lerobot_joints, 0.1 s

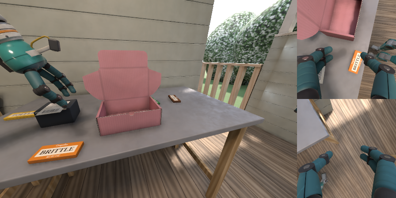R joints 36 69 -9 67 -117 76 -88, 525 -620 91, 35 -12 -93, -18 -98 6, 69, tips 0 -44 146, 12 43 147, -12 43 147. L joints 46 66 -22 110 -98 84 -111, 479 250 164, 25 -35 -90, -89 -44 -8, 69, tips 0 44 145, 12 -42 146, -12 -42 146. Torso joints 475. Base. Head 0 22. Camera 199 -1 266, 93 0 -37, 0 -100 0
{"right_j1.pos": 36.1, "right_j2.pos": 68.8, "right_j3.pos": -8.9, "right_j4.pos": 67.0, "right_j5.pos": -117.3, "right_j6.pos": 76.3, "right_j7.pos": -88.0, "right_grip.pos": 55, "right_thumb_x.pos": 0.0, "right_thumb_y.pos": -43.8, "right_thumb_z.pos": 145.7, "right_index_x.pos": 11.5, "right_index_y.pos": 42.7, "right_index_z.pos": 146.6, "right_middle_x.pos": -11.5, "right_middle_y.pos": 42.7, "right_middle_z.pos": 146.6, "left_j1.pos": 46.1, "left_j2.pos": 65.7, "left_j3.pos": -21.6, "left_j4.pos": 110.1, "left_j5.pos": -97.5, "left_j6.pos": 83.7, "left_j7.pos": -111.4, "left_grip.pos": 55, "left_thumb_x.pos": 0.0, "left_thumb_y.pos": 43.9, "left_thumb_z.pos": 145.2, "left_index_x.pos": 11.5, "left_index_y.pos": -42.5, "left_index_z.pos": 146.3, "left_middle_x.pos": -11.5, "left_middle_y.pos": -42.5, "left_middle_z.pos": 146.3, "t1.pos": 475.4, "forward.pos": 0.0, "left.pos": 0.0, "turn_left.pos": 0.0, "pan.pos": 0.0, "tilt.pos": 22.0}

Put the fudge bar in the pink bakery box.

{"right_j1.pos": 36.2, "right_j2.pos": 68.7, "right_j3.pos": -9.1, "right_j4.pos": 67.1, "right_j5.pos": -117.4, "right_j6.pos": 76.5, "right_j7.pos": -87.8, "right_grip.pos": 55, "right_thumb_x.pos": 0.0, "right_thumb_y.pos": -44.4, "right_thumb_z.pos": 145.8, "right_index_x.pos": 11.5, "right_index_y.pos": 43.5, "right_index_z.pos": 146.5, "right_middle_x.pos": -11.5, "right_middle_y.pos": 43.5, "right_middle_z.pos": 146.5, "left_j1.pos": 46.0, "left_j2.pos": 65.7, "left_j3.pos": -21.6, "left_j4.pos": 109.8, "left_j5.pos": -97.4, "left_j6.pos": 83.6, "left_j7.pos": -111.7, "left_grip.pos": 55, "left_thumb_x.pos": 0.0, "left_thumb_y.pos": 43.4, "left_thumb_z.pos": 145.6, "left_index_x.pos": 11.5, "left_index_y.pos": -42.8, "left_index_z.pos": 146.0, "left_middle_x.pos": -11.5, "left_middle_y.pos": -42.8, "left_middle_z.pos": 146.0, "t1.pos": 475.4, "forward.pos": 8.8, "left.pos": 12.3, "turn_left.pos": 0.8, "pan.pos": 0.0, "tilt.pos": 22.0}
